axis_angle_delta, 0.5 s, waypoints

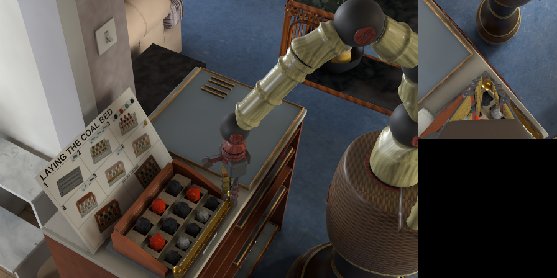R 493 180 82, -1 0 -100, -61 79 1, 24. Base. Camera 297 1135 1369, 18 -65 -73, -96 -28 1

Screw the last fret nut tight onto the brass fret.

position: 0.0 -0.1 0.1; rotation: -0.11 -0.20 -0.97 3.6; gripper: 3.9
base: 0.0 0.0 0.0
